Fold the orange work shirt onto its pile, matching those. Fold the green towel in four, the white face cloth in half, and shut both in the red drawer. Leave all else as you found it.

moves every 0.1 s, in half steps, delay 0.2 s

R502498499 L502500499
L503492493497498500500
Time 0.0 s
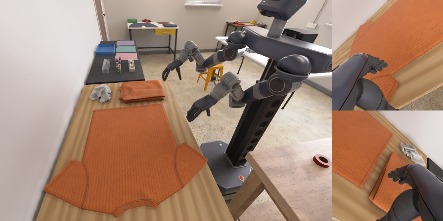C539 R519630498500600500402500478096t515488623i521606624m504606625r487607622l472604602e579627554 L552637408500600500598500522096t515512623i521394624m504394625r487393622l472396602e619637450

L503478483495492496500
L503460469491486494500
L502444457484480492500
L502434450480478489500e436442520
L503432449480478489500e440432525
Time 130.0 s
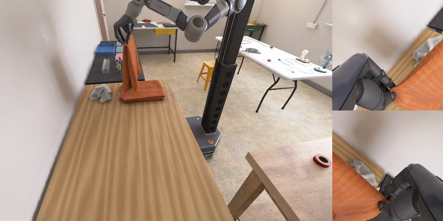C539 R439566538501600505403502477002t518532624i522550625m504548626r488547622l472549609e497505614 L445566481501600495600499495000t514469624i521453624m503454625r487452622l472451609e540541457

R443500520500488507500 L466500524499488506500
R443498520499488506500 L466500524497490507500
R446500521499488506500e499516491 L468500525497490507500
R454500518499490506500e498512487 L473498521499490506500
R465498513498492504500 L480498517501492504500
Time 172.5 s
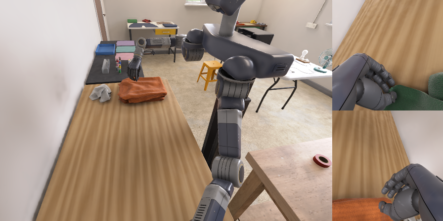C539 R456630496497600491470491405013t515533625i521561626m504561625r488562621l472564609e533581554 L498674277500600499585499447005t514468625i521445626m504452626r487449622l472447609e562625321

Li500506499
Li500505499
Lt501487497i499503499m500503499
Lt502477493i499507496m501505497
Lt503470489i498511495m501507496
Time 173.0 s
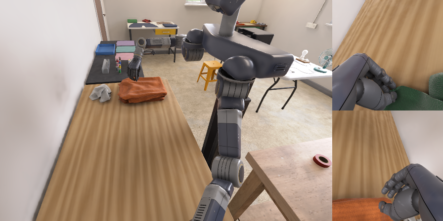C539 R456630496497600491470491405013t515533625i521561626m504561625r488562621l472564609e533581554 L498674277500600499585499447002t515469625i521452625m504453625r487453622l473451610e562625321

hold
hold
Lt504474489
Li502514494
hold
hold
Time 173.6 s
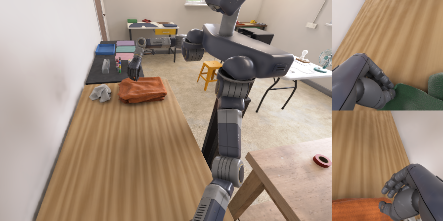C539 R456630496497600491470491405013t515533625i521561626m504561625r488562621l472564609e533581554 L498674277500600499585499447000t514464624i518450625m504454625r487453622l473451609e562625321

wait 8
L501492502
L502480503
L503460500501500502500
L503444500
L502438503
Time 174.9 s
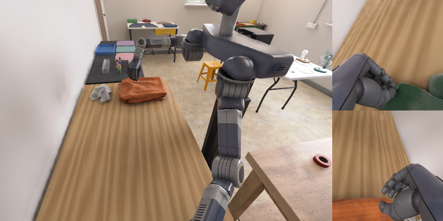C539 R456630495497600491470491405013t515533625i521561626m504561625r488562621l472564609e533581554 L498673277500600500585499447000t516462624i521451625m504454625r487453622l473451609e562625321

L503438505500498500500
L503438508500496500500e510488490
L504440509
L504442509500498500500
L502440510
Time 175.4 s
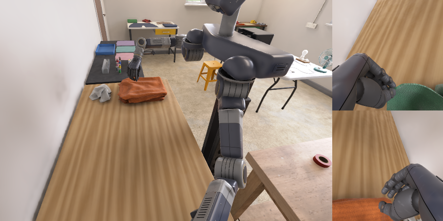C539 R456630496497600491470491405013t515533625i521561626m504561625r488562621l472564609e533581554 L499657278500600500585500448000t516462624i521451625m504454625r487453622l473451609e564623319

L504440512500498500500
L505440511
L505442511503498500500
L502442510
L502450510500498500500
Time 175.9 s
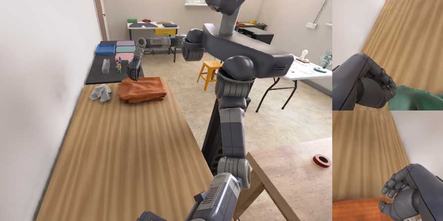C539 R456630496497600491470491405013t515533625i521561626m504561625r488562621l472564609e533581554 L499639281500600499586500450000t516462624i521451625m504454625r487453622l473451609e565619316

L503460508
L503474505500498500500e506488491
L502482503e511488492
hold
hold
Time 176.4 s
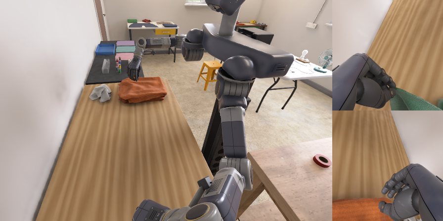C539 R456630496497600491470491405013t515533625i521561626m504561625r488562621l472564609e533581554 L500629283500600500587500451000t516462624i521451625m504454625r487453622l473451609e565616314

L501500502
hold
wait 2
R503498500 L503498500
R503492500e497492500 L503492500e500492500
R501482502e497482500 L503480500e500482500
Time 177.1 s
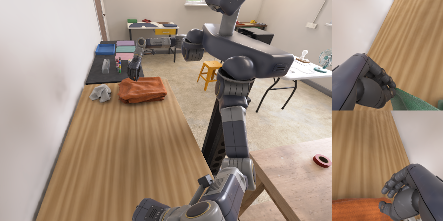C539 R456630495497600491470491405013t515533625i521561626m504561625r488562621l472564609e533581554 L500628283500600500587500451000t516462624i521451625m504454625r487453622l473451609e565615314

R501470502e497472500 L503470500e500470500
R503462500e497462500 L501460502e500462500
R503454500e497456500 L501452502e499456498
R503448500e497456500 L503448500e498454497
R503452500e497458500 L503452500e496456498
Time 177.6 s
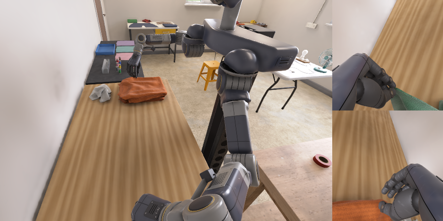C539 R456621495497600491470491405013t515533625i521561626m504561625r488562621l472564609e533573554 L500619283500600500587500451000t516462624i521451625m504454625r487453622l473451609e566607314

R501458502e497460500 L501458502e497458500
R501460502e497460500 L501460502e500460500
R500462500e497462500 L503462500e500460500
R503460500e497460500 L503460500e500460500
R503458500e497460500 L503456500e497458500
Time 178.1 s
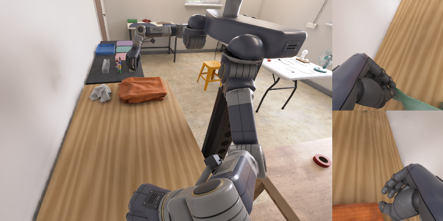C539 R456611496497600491470491405013t515533625i521561626m504561625r488562621l472564609e533563554 L500608283500600500587500451000t516462624i521451625m504454625r487453622l473451609e565598313

R503456500e497458500 L503454500e497458500
R503460500e497460500 L501458502e500458500
R501460502e497460500 L501460502e500460500
R501460502e497460500 L503460500e500460500
R503460500e497460500 L503460500e498460501
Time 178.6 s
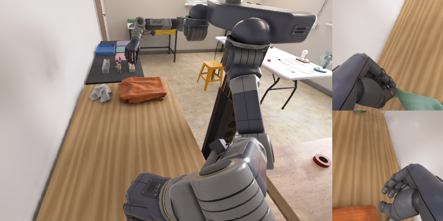C539 R456598495497600491470491405013t515533625i521561626m504561625r488562621l472564609e533550554 L500596283500600500587500451000t516462624i521451625m504454625r487453622l473451609e565584313

R503458500e497460500 L503458500e498458501
R503456500e497458500 L501456502e499456498
R503458500e497460500 L501458502e500458500
R503460500e497458500 L503458500e498458501
R501462502e497458500 L503462500e500460503
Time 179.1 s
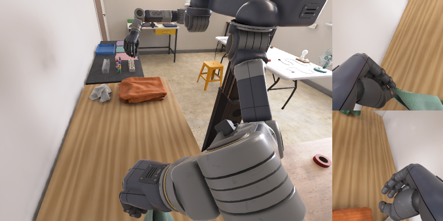C539 R456587495497600491470491405013t515533625i521561626m504561625r488562621l472564609e533539554 L500584283500600500587500451000t516462624i521451625m504454625r487453622l473451609e565573313

R501470502e497464500 L503470500e500464503
R503482500e497478500 L503480500e501478502
R503492500
hold
L501496502
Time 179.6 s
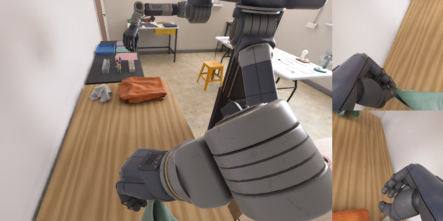C539 R456581495497600491470491405013t515533625i521561626m504561625r488562621l472564609e533531554 L500578283500600500587500451000t516462624i521451625m504454625r487453622l473451609e566565314

hold
hold
hold
hold
L504480502501498504500e508488494
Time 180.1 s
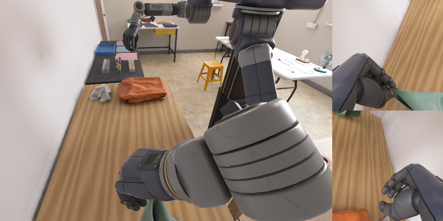C539 R456580495497600491470491405013t515533625i521561626m504561625r488562621l472564609e533531554 L500578283500600500587500451000t516462624i521451625m504454625r487453622l473451609e566566314

L502458503503498508500e518476487
L503432508506496513500e525466480
L505414514509494516500e522466482
L503404522508492519500e523466484
L499406530509492520500e519474489
